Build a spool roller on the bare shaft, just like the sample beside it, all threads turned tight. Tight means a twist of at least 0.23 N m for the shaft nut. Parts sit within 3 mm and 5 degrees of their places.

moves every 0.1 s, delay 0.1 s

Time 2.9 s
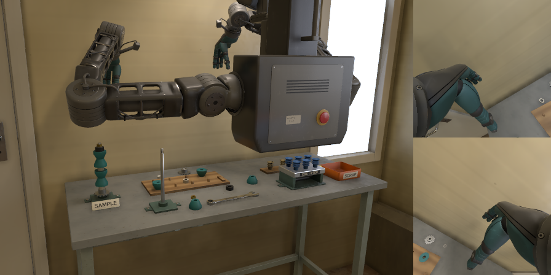C513 R517510622501600500460500592096t515488623i521606624m504606625r487607622e610492624 L417532577500600499539499408096t515512623i521394624m504394625r487393622e424530477

hold
R500499500 L500499500
R500495500e500495500 L500495500e500495500
R500489500e500489500 L500489500e500489500
R500483500e500483500 L500483500e500484501
R500479500e500480500 L500479500e500478500
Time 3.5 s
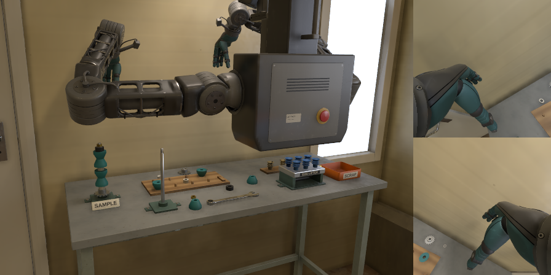C513 R517508622501600500460500592096t515488623i521606624m504606625r487607622e610490624 L417529577500600499539499408096t515512623i521394624m504394625r487393622e424527477

R500475500e499477499 L500475500e501471498
R500474500e499476499 L500474500e501468497
R500476500e500477499 L500476500e500473499
R500478500e500478500 L500478500e500477500
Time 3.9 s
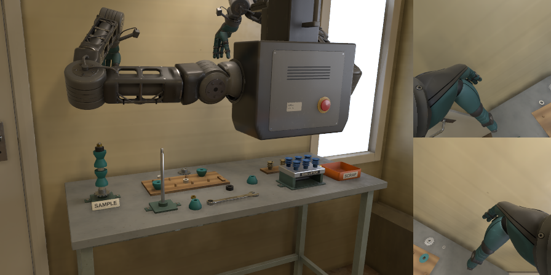C513 R517498622501600500460500592096t515488623i521606624m504606625r487607622e610481624 L417520577500600499539499408096t515512623i521394624m504394625r487393622e425516476

R500479500e500478500 L500478501e500479500
R500478500e500478500 L500478500e500477500
R500479500e500479500 L500479500e500480500
R500480500e500480500 L500480500e500481501
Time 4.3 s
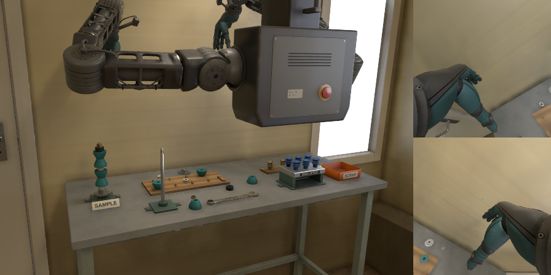C513 R517489622501600500460500592096t515488623i521606624m504606625r487607622e610471624 L417511577500600499539499408096t515512623i521394624m504394625r487393622e425507476

R500480500e500480500 L500480500e500481501
R500480500e500480500 L499480500e500481500
R500480500e500480500 L500481500e500481500
R500481500e500480501 L500481500e500481500
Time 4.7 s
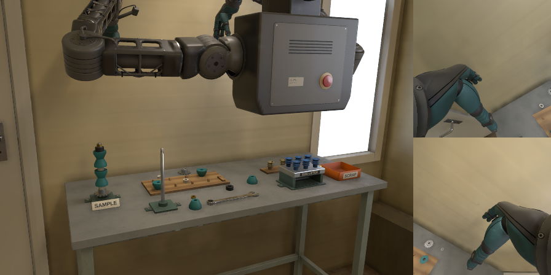C513 R517481622501600500460500592096t515488623i521606624m504606625r487607622e610463624 L417502577500600499539499408096t515512623i521394624m504394625r487393622e425499476

R500478500e500478500 L500478500e500477500
R500479500e500478500 L500478500e500478501
R500479500e500479500 L500478500e500479501
R500479500e500479500 L500479500e500478500
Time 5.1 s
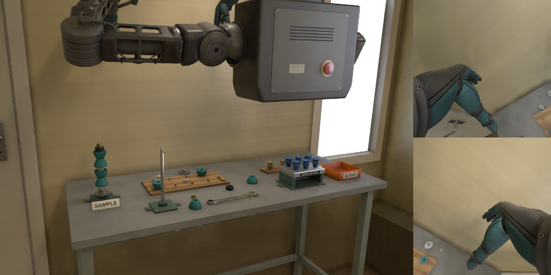C513 R517471622501600500460500592096t515488623i521606624m504606625r487607622e610453624 L417493577500600499539499408096t515512623i521394624m504394625r487393622e425488476

R500479500e500479500 L500479500e500479500
R500480500e500479500 L500479500e500480501
R500479500e500479500 L500479500e500479500
R500479500e500479500 L500480500e500479500
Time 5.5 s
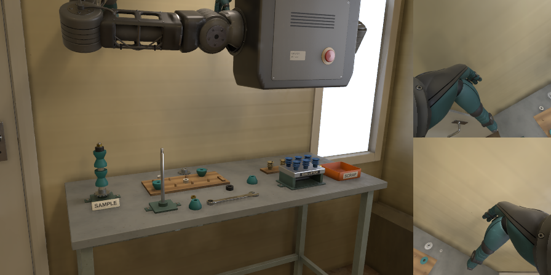C513 R517463621501600500460500592096t515488623i521606624m504606625r487607622e610444624 L417484577500600499539499408096t515512623i521394624m504394625r487393622e425479476

R500481500e500480501 L500482500e500483501
R500486500e501482502 L500486500e499492504
R500490500e501488501 L500490500e499496504
hold
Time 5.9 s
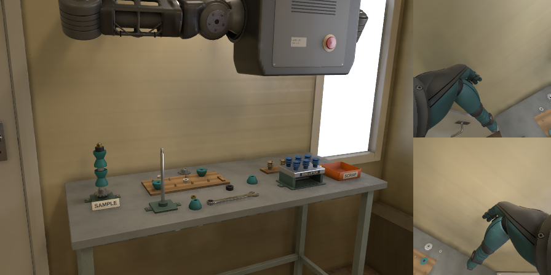C513 R517456621501600500460500592096t515488623i521606624m504606625r487607622e610438624 L417478577501600499539499408096t515512623i521394624m504394625r487393622e424475477

R500499500
hold
hold
hold
B500501500
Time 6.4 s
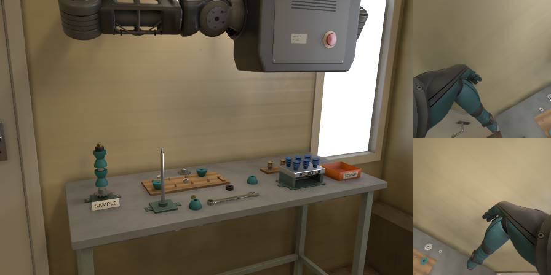C513 R517455622501600500460500592096t515488623i521606624m504606625r487607622e610437624 L417477577500600499539499408096t515512623i521394624m504394625r487393622e424475477

B500507500
B500518500
B500531500
B500543501
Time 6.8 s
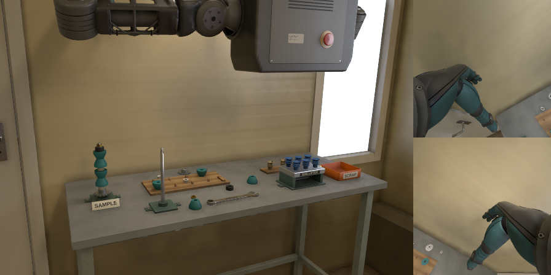C513 R513455620501600500460500592096t515488623i521606624m504606625r487607622e608437623 L413477575501600499539499408096t515512623i521394624m504394625r487393622e422475476

B500553501
B500561501
B500567500
B500569500
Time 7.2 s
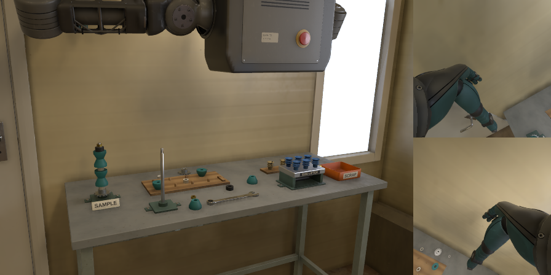C513 R493455611501600500460500591096t515488623i521606624m504606625r487607622e589437615 L392477566500600499539499408096t515512623i521394624m504394625r487393622e403475468

B500569500
B500567501
B500563501
B500555501
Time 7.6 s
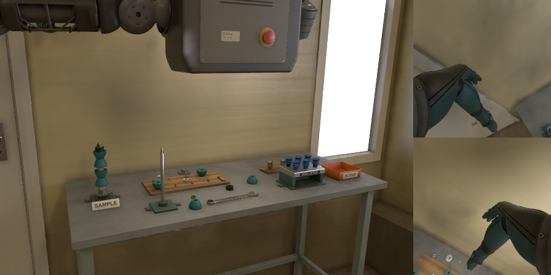C513 R467455600501600500459500591096t515488623i521606624m504606625r487607622e563437604 L367477555500600499540499408096t515512623i521394624m504394625r487393622e378475457

B500546500
B500535500
B500523500
B500510500
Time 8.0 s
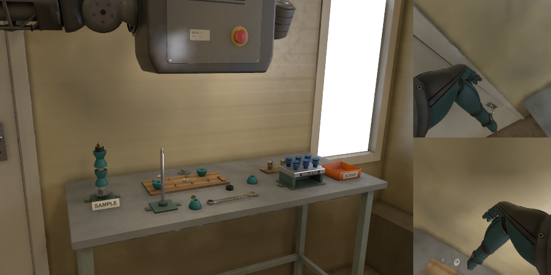C513 R450455592501600500459500591096t515488623i521606624m504606625r487607622e545437596 L350477548500600499540499408096t515512623i521394624m504394625r487393622e359475448

hold
hold
hold
hold
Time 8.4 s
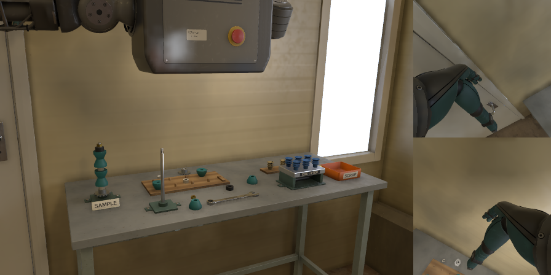C513 R449455592501600500459500591096t515488623i521606624m504606625r487607622e542437595 L349477547501600499540499408096t515512623i521394624m504394625r487393622e357475448

hold
hold
R499501499499500500500
R498504498497500502500
R495508495494500504500
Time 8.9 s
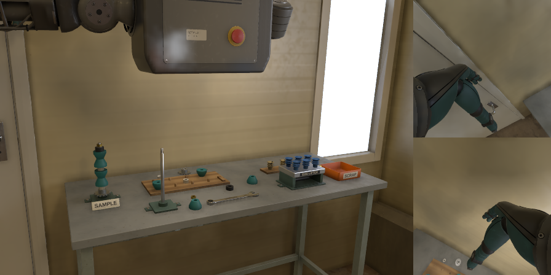C513 R449455592500600499459501591096t515488623i521606624m504606625r487607622e542437595 L349477547500600499540499408096t515512623i521394624m504394625r487393622e357475447

R492512491490500506500
R490515487486500508500e503513506
R488518483482501510500e505514506
R486520479477502512500e506520508
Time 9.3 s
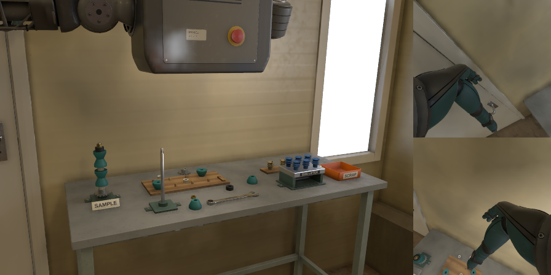C513 R445461586489597480459514590096t515488623i521606624m504606625r487607622e543442597 L349477547500600499540499408096t515512623i521394624m504394625r487393622e357475448

R485520474472504513500e505526509
R485518470468505514500e507530509
R486514467463507513500e508534509
R487510466458509513500e510537508
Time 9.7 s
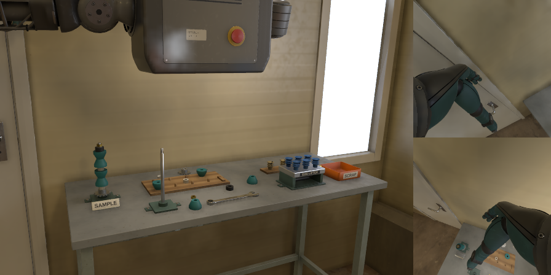C513 R439467575472581448460539583096t515488623i521606624m504606625r487607622e545450600 L349477547500600499540499408096t515512623i521394624m504394625r487393622e357475447

R489503467454512512500e510538506
R491497469449514509500e512540504
R493489474445515507500e515542503
R495484483440516504500e517545500
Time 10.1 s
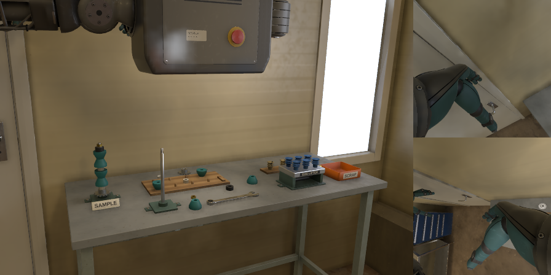C513 R433465559449519416463583542096t515488623i521606624m504606625r487607622e551470603 L349477547501600499539499408096t515512623i521394624m504394625r487393622e357474447

R498480493437517501500e519546497
R500481505434517498500e519548493
R502483517431517495500e522546490
R504489529428515492500
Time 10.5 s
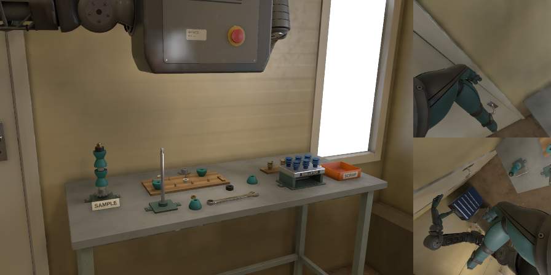C513 R432455559432459440466591476096t515488623i521606624m504606625r487607622e556484602 L349477547500600499540499408096t515512623i521394624m504394625r487393622e357475448

R507498539426514490500
R509509547425512489500
R511521551425511489500
R513534552425511489500
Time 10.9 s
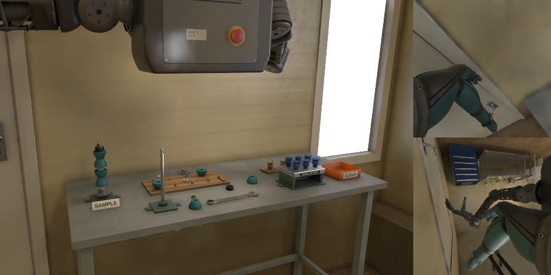C513 R434455579418444512465533412096t515488623i521606624m504606625r487607622e566500596 L349477547501600499540499408096t515512623i521394624m504394625r487393622e357475448

R515547549426510490500
R518558543427510491500
R521567535429511491500e526526472
R524572526432511491500e526518473
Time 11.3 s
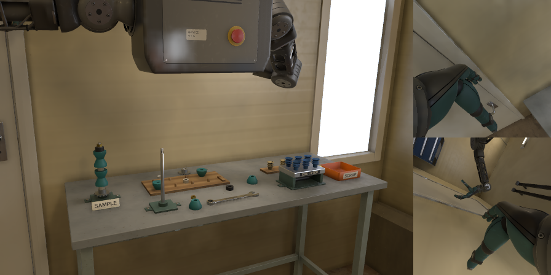C513 R442481601420507560449441438096t515488623i521606624m504606625r487607622e580516582 L349477547500600499540499408096t515512623i521394624m504394625r487393622e357475448

R526575517435512492500e525515473
R528576507438513493500e524512473
R530574497443515492500e522510475
R531569490447515492500e521506477
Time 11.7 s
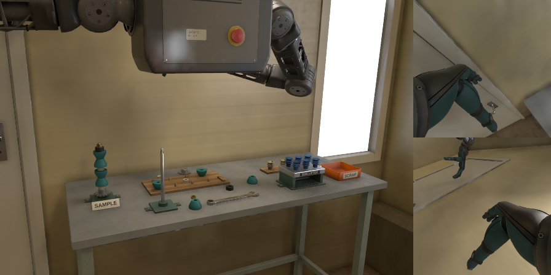C513 R452510605431557545437422504096t515488623i521606624m504606625r487607622e587520574 L349477547501600499540499408096t515512623i521394624m504394625r487393622e357475448

R530564483452515492500
R530558479456515492500
R529551475461514491500
R528542476466512491500
